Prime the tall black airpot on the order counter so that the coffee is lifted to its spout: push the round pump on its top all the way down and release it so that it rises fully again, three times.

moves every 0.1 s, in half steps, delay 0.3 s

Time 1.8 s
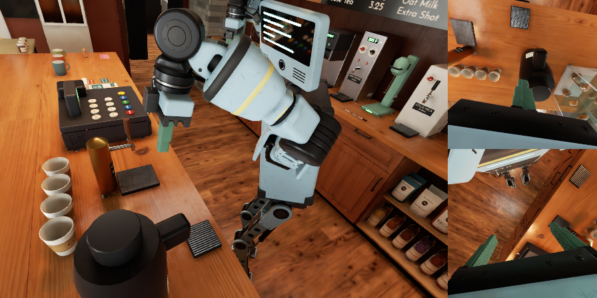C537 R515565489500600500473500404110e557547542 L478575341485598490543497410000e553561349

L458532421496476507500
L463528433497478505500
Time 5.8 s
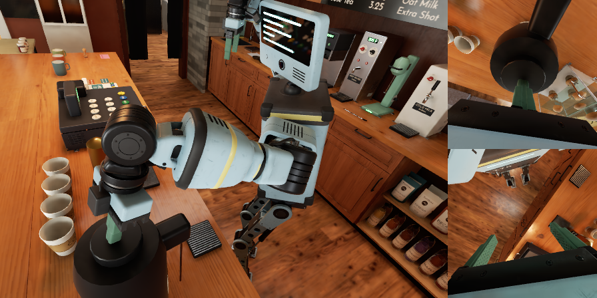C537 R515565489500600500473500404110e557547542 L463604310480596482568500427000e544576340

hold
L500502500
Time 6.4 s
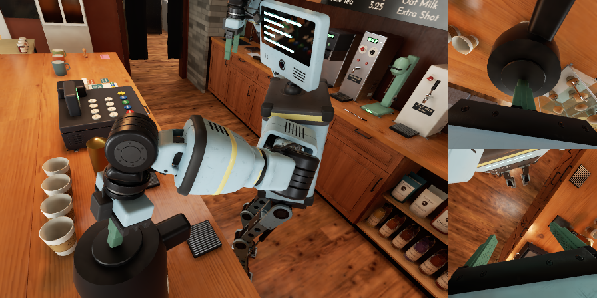C537 R515565489500600500473500404110e556547542 L463606310480596482568500427000e544577339

L500474500
L500504500
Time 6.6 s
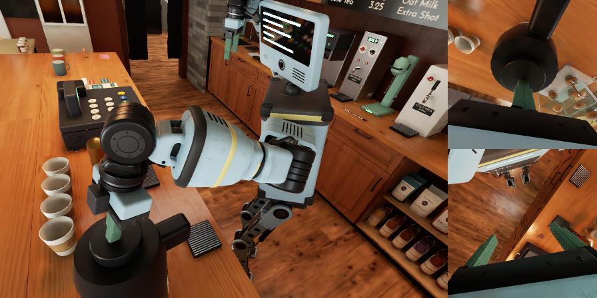C537 R515565489500600500473500404110e556547542 L463600310481597482568500427000e542574342

L500530500
L501548498
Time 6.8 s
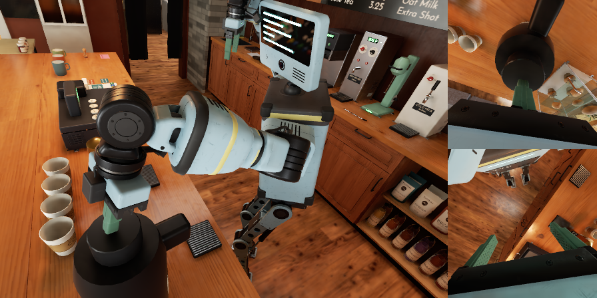C537 R515565489500600500473500404110e557547542 L463595310481597482568500427000e540571345

L501554498
L501552498
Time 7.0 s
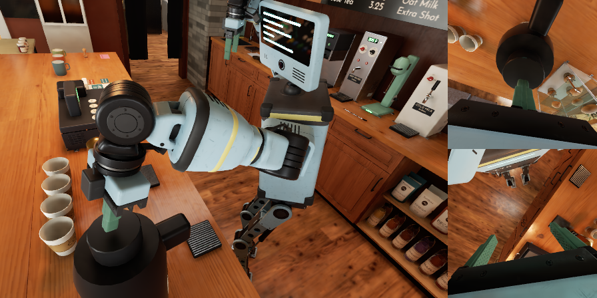C537 R515565489500600500473500404110e557547542 L463594310481597482568500427000e540571345

L501544498
L501534498
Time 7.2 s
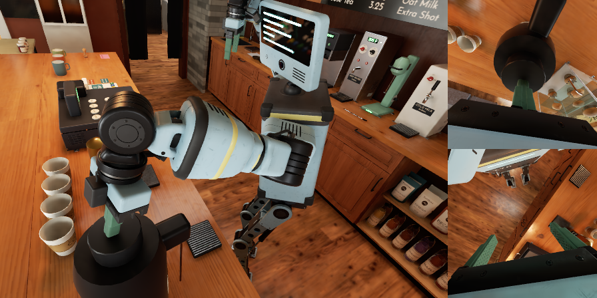C537 R515565489500600500473500404110e557547542 L463599310480596482568500427000e542573343

L501528498
L501524498
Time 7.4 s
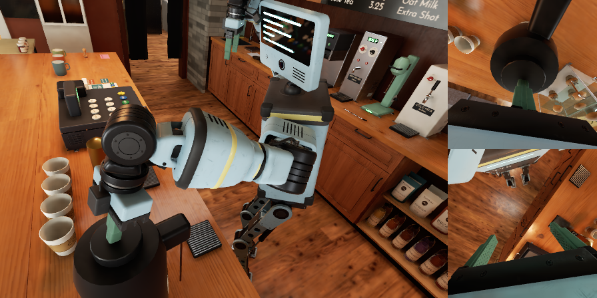C537 R515565489500600500473500404110e557547542 L463604310480596482568501427000e544576340

L501526498
hold
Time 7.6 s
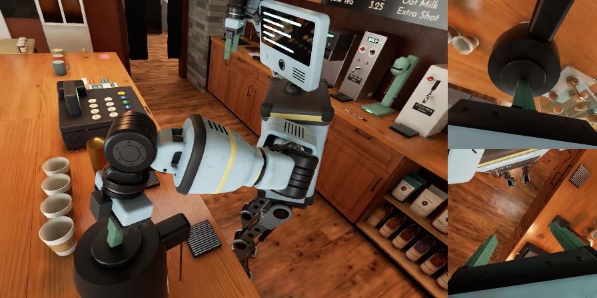C537 R515565489500600500473500404110e556547542 L463606310480596482568501427000e545577339

hold
L501500498
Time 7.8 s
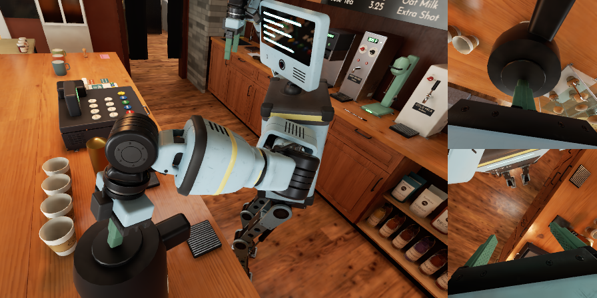C537 R515565489500600500473500404110e557547542 L463606310479596481568501427000e545577339

L501472498
L499442497
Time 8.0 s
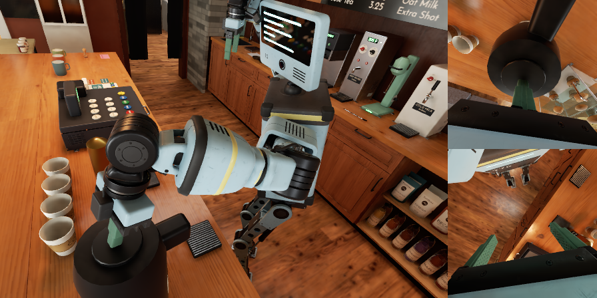C537 R515565489500600500473500404110e556547542 L463606310479596481568501427000e545577339

L500428500499500497540
L508420506498500499540
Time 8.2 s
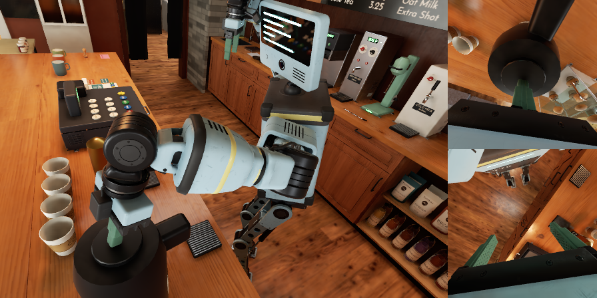C537 R515565489500600500473500404110e556547542 L463605310480596482568500427000e544577339

L516418517500500500540
L532424530500500500540
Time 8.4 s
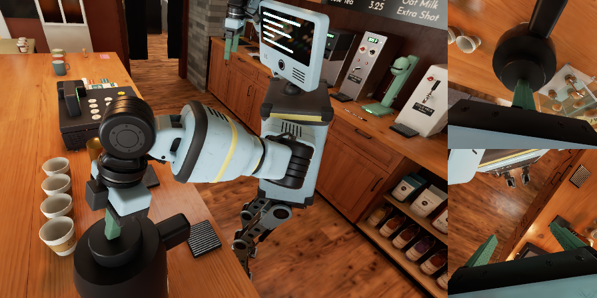C537 R515565489500600500473500404110e556547542 L463597309481597482568500427000e542574342

L542434540500500500540
L550450547500500500540
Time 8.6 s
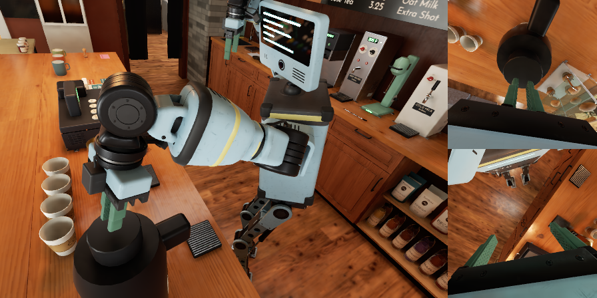C537 R515565489500600500473500404110e557547542 L464589310481597482569500427025e539569346

L550466547500500500540
L541480537500500500535
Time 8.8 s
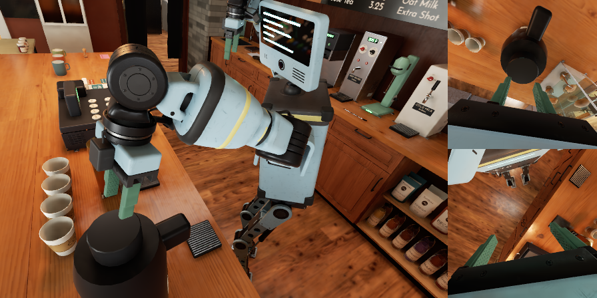C537 R515565489500600500473500404110e557547542 L468581314481597482569500427054e540565349

L529488526
L515496515501500498500
